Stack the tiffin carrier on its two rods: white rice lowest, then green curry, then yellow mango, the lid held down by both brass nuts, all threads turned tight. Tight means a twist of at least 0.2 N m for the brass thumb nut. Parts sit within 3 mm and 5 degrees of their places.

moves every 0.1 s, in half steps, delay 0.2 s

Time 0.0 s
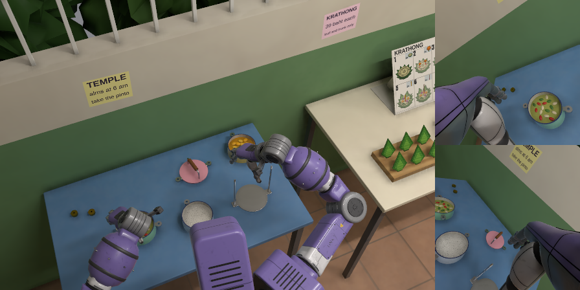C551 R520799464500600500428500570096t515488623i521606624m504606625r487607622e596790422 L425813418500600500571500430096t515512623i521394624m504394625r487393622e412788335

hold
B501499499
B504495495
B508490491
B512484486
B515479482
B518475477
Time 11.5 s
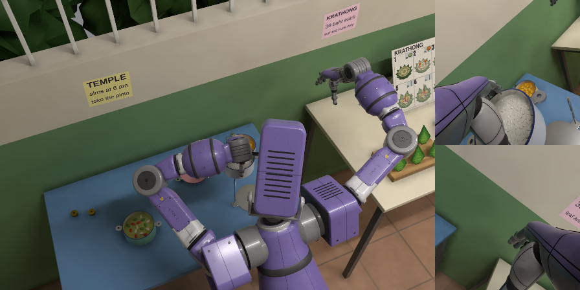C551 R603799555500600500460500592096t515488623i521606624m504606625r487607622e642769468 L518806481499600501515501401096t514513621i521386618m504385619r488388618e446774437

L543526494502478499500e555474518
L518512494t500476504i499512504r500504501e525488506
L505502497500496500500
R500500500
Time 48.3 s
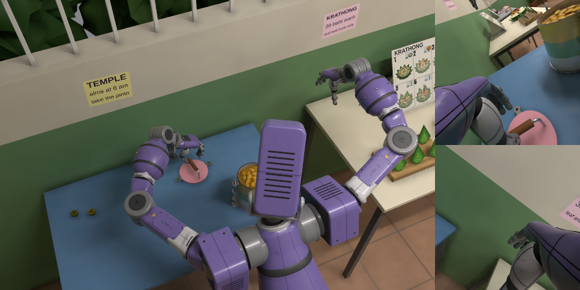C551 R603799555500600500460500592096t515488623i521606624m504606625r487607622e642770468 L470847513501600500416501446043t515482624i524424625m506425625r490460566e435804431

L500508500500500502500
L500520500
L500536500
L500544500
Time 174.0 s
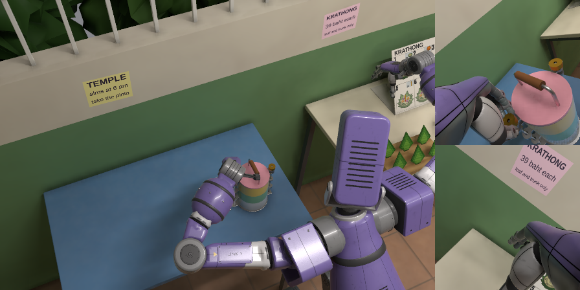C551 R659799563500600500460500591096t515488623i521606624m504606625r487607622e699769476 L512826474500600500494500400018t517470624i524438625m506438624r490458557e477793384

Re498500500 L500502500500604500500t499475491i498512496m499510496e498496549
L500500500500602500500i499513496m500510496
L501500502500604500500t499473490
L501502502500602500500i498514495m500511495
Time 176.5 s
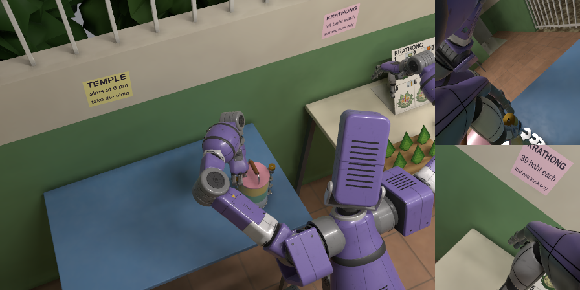C551 R659799563500600500460500591096t515488623i521606624m504606625r487607622e699769476 L512827474500600500479500598018t517470624i523436625m505438625r490457556e492773431

Lt500501500i500498500m500498500
L498500500500502500500t499501500i500498500m500498500
Lt499502500i500498500m500498500
Lt498505500i500495500m500494500r500501502
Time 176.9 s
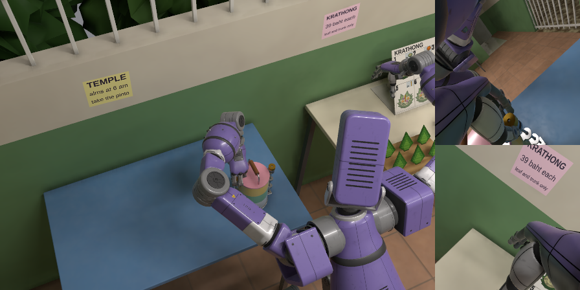C551 R659799563500600500460500591096t515488623i521606624m504606625r487607622e699769476 L512827474500600500479500598022t519472624i523434625m505436625r490457556e492773431

Lt498505500i500497500m501493500r500502506
Lt498503500i500498500m501495500r500503507
Lt498501500m501499500r500502506
L500500500500494500500r500500504
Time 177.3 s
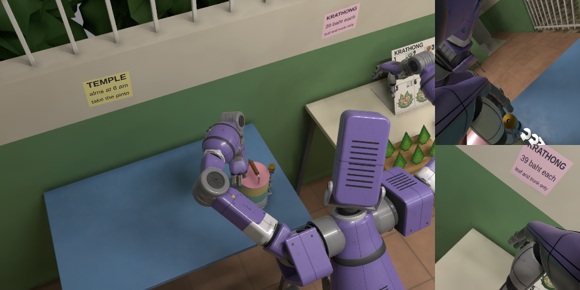C551 R659799563500600500460500591096t515488623i521606624m504606625r487607622e699769476 L512827474500600500480500598032t517477624i524430625m505430625r490459560e492773431

L500498500500476500500r500500503
L500498500500452500500
L500498500500428500500e482504471
L500498500500410500500
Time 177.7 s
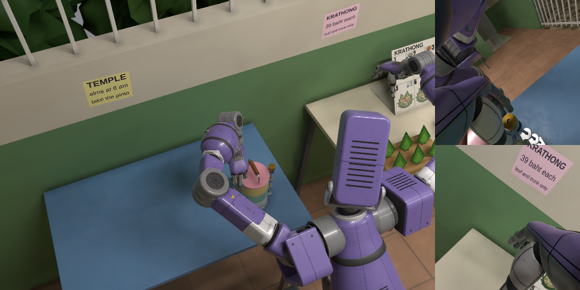C551 R659799563500600500460500591096t515488623i521606624m504606625r487607622e699769476 L512826474500600500473500596033t515477624i524430625m506430625r490460565e492773430

L500498500500398500500
L500500498500388500500e454538425
L500502498500386498500e452552410
L498502500500390498500e459552406
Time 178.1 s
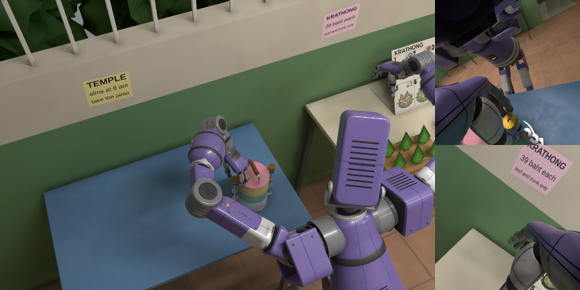C551 R659799563500600500460500591096t515488623i521606624m504606625r487607622e699769476 L512826474499600500417500556033t515477624i524430625m506430625r490460566e487775422

L498502500502406499500
L500500500502428500500
L500500500500460500500
L500500500500486498500
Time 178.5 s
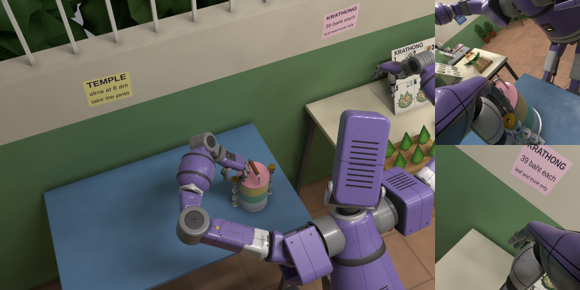C551 R659799563500600500460500591096t515488623i521606624m504606625r487607622e699769476 L512827474500600500401500486033t515477624i524430625m506430625r490460566e479784405

hold
hold
Lt500496500i500504500m500503500
Lt500495500i500505500m500504500
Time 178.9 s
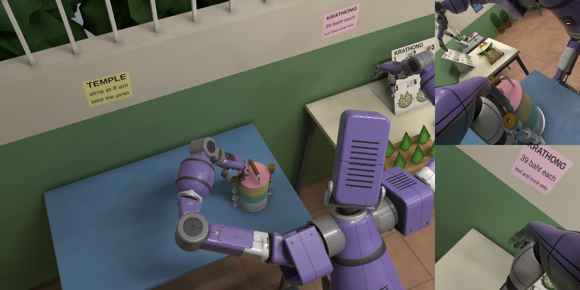C551 R659799563500600500460500591096t515488623i521606624m504606625r487607622e699769476 L512827474501600500403501475033t515477624i524430625m506430625r490460566e478785400

Lt500495500i500505500m500504500
Lt500496500i500505500m500504500
Lt500501500i500505500m500504500
Li500501500m500504501
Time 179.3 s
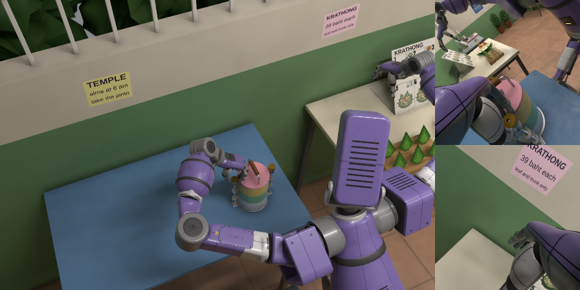C551 R659799563500600500460500591096t515488623i521606624m504606625r487607622e699769476 L512827474501600500403501475024t515473624i524435626m506434625r490460566e478785400

Lt500496499i500503499m500501500
Lt501481495i499509497m500506497r500499498
Lt502472490i498514495m500511494r500500497
Lt502474491r500500497
L502500500500504500500t502473490i497515495m499512495r500500497
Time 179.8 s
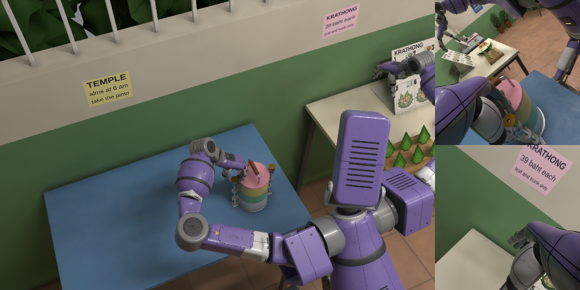C551 R659799563500600500460500591096t515488623i521606624m504606625r487607622e699769476 L512827474501600500403501475020t516471624i524437626m506437625r490459565e478785400

L502500500500512500500t502470488i497517494m499513494r500500497
L502500500500522500500t503467485i497519493m499514493r500500497
L502500500500534500500t503466485r500499497
L502500500500542500500r500499497
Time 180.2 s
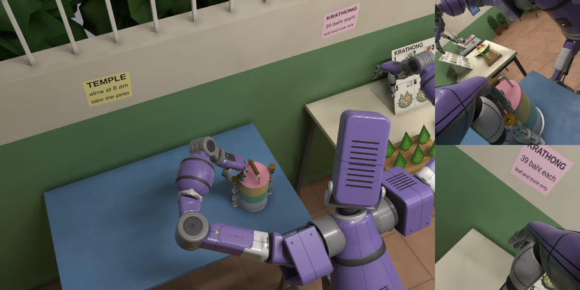C551 R659799563500600500460500591096t515488623i521606624m504606625r487607622e699769476 L512827474501600500402501480018t516470624i524437625m505438624r490460561e478785400

L502500500500548500500t500467486e511490542
L502500500500550500500r500499498
L504498501500546502500
L502500499500534500500
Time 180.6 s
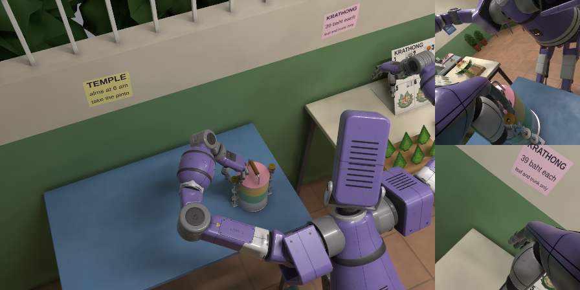C551 R659799563500600500460500591096t515488623i521606624m504606625r487607622e699769476 L512827474501600500401501510017t519470624i524437625m504438624r490459557e479784408

L502500499500520500500t496467485m501511495r500499499
hold
Lt493467485i497519492m501510496
hold
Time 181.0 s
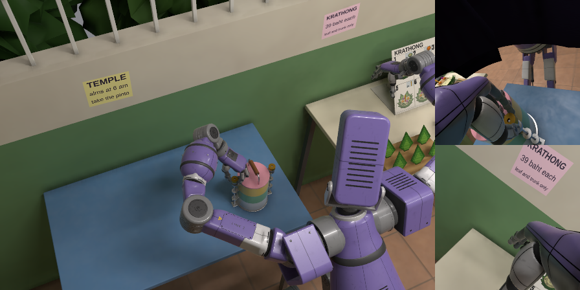C551 R659799563500600500460500591096t515488623i521606624m504606625r487607622e699769476 L512827474500600500405500530016t522469624i524437625m505440623r490457556e481784414

Lt497478492i498513496m501507497
Lt499495498i499503499m500502499
Lt500501500i499499500m500499500
L500500498t499501500i499498500m500498500
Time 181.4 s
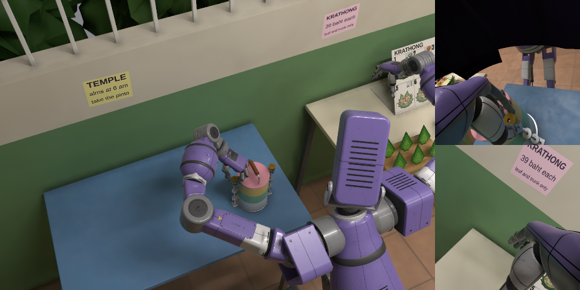C551 R659799563500600500460500591096t515488623i521606624m504606625r487607622e699769476 L512827475500600500405500530017t522470624i525437625m505439624r490457556e481784414

Lt499501500i500498500m500498500
Lt499501500i500497500m500498500
Lt497505500i500494500m500493500r500501503
Lt494505500m501491501r500502506
Lt495503500m501494501r500503507
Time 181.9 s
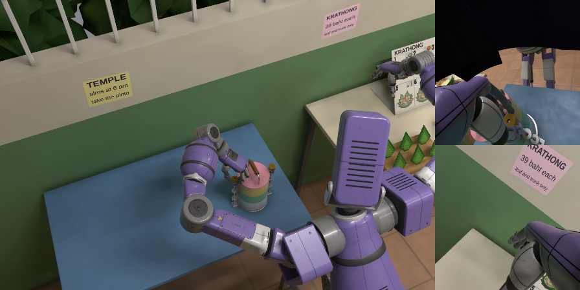C551 R659799563500600500460500591096t515488623i521606624m504606625r487607622e699769476 L512827474500600500405500531023t522473624i524434625m505437624r490457556e481784414

Lt496501500m501499501r500501506
Lr500500504
Lr500500503
hold
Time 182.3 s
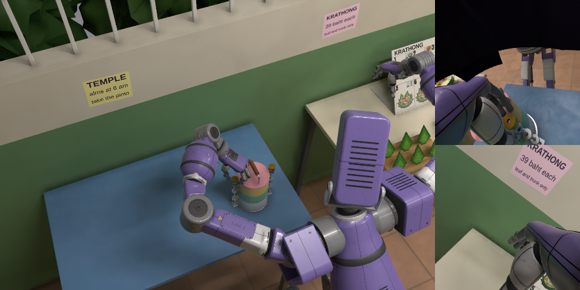C551 R659799563500600500460500591096t515488623i521606624m504606625r487607622e699769476 L512827474500600500405500531033t516477624i524429626m506429625r490460563e481784414

hold
Lt499497500i500505500m500504500
Lt499496500i500506500m500505500
Lt500496500i500506500m500505500
Lt500496500i500506500m500505500
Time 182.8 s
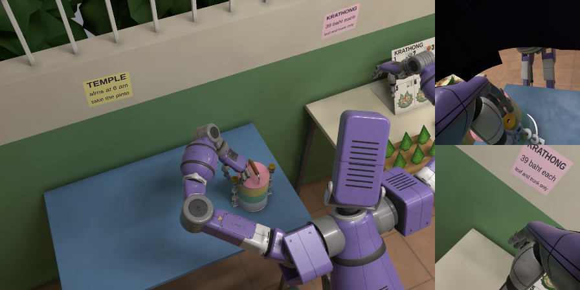C551 R659799563500600500460500591096t515488623i521606624m504606625r487607622e699769476 L512827474500600500405500531031t515477624i524430626m506431625r490460566e481784414

Lt500501500i500506500m500505500
Li499501500m500502500
Lt501489498i499505498m500504498r500500499
Lt502475493i498512496m500510495r500500497
Lt504464486i497518493m499516492
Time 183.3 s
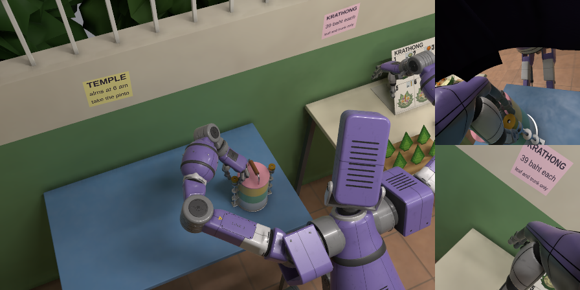C551 R659799563500600500460500591096t515488623i521606624m504606625r487607622e699769476 L512827474500600500405500531023t515475624i524437626m506437626r490460566e481784414

Lt504466485i497519492m499516492r500500497
L500500500500504500500t504465485i496521492m499517492r500500497
L500500500500514500500
L500498500500526500500r500500497
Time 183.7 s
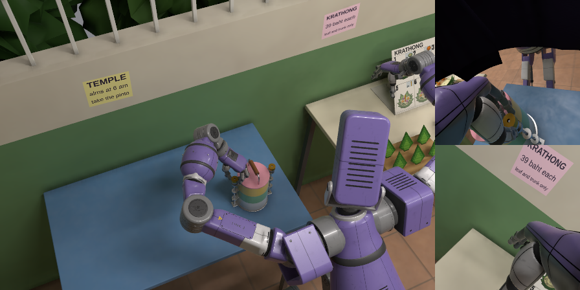C551 R659799563500600500460500591096t515488623i521606624m504606625r487607622e699769476 L512827474500600500405500531018t515471624i525438625m505439624r490460562e481784414

L500500500500540500500
L500500500500550500500t504466485m501514493r500499497e516492537
L500498498502556500500t501474491i497517494m502510496
L500498498502556500500t499473490i497518493r500499498
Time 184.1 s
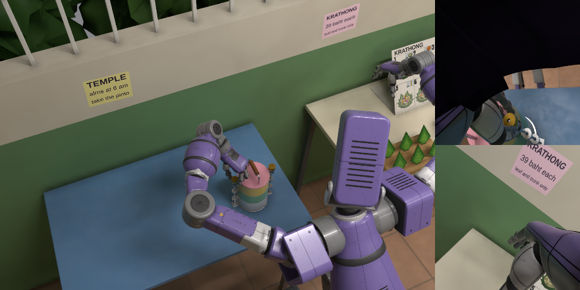C551 R659799563500600500460500591096t515488623i521606624m504606625r487607622e699769476 L512827474500600500411501547017t516471624i524437626m504440624r490460559e483784418

L499500498500552502500t497470488i497520492m501512495r500499499
L498500500500540502500t496466485i498522491m500514493r500499499
L498500500500522500500t495466485r500499499e507494512
L496500499500508500500t493466485r500499499
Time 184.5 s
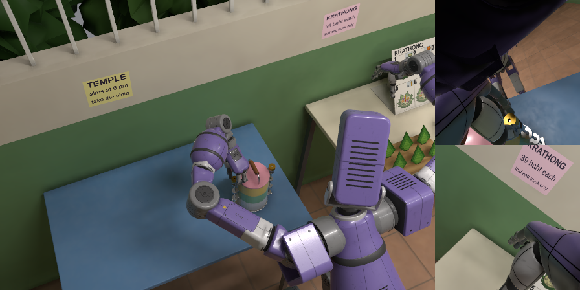C551 R659799563500600500460500591096t515488623i521606624m504606625r487607622e699769476 L512827474500600500439500579017t521470624i523437626m505441624r490458557e486783425

Li494520492
hold
Lt497478492i496512496m501510496
L500500500t499495499i500504499m500503499
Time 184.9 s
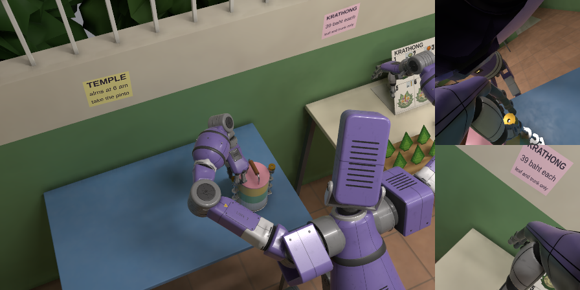C551 R659799563500600500460500591096t515488623i521606624m504606625r487607622e699769476 L512827474500600500443500582015t520470624i526439625m505440625r490457556e487783427

Lt501501500i501500500m500501500
Lt500501500i502499500m500499500
Lt500501499i501499499m500498499
Lt499502499i501498499m500498499
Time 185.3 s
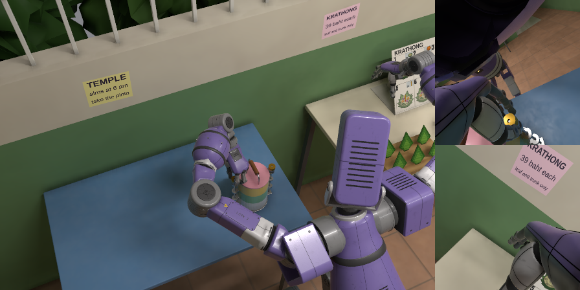C551 R659799563500600500460500591096t515488623i521606624m504606625r487607622e699769476 L512827474500600500443500582019t522472624i526438626m504439625r490457556e487783427

Lt498506500i500492500m501493500r500501503
Lt496506500i498492500m501491500r500502506
Lt495503500i497495500m502493500r500503507
Lt496500500i497499500m501498500r500501506
